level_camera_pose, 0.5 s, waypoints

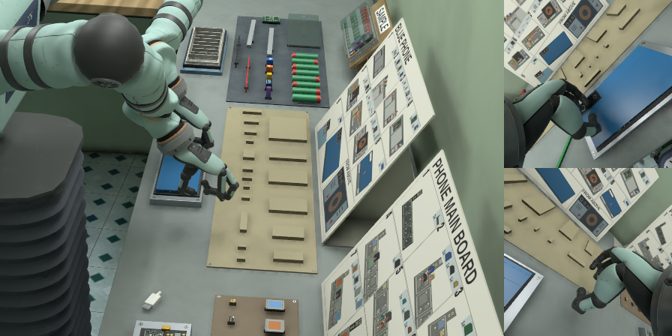R -36 798 1215, 0 100 0, 98 1 -21, 26, tips 13 13 90, 13 66 91, 5 37 62. L -81 826 1423, -14 99 0, -99 -14 4, 10, tips 14 -23 90, 14 -56 93, 5 -36 62. Base. Camera 853, 3 52 86, 100 -5 0
R491699554500600500598501479026t500500500i500500500m500500500 L480706606486599500401486504010t500500500i500500500m500500500 B500500500

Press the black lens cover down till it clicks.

Rt500501500 L480705606486599500401486504013i499494502
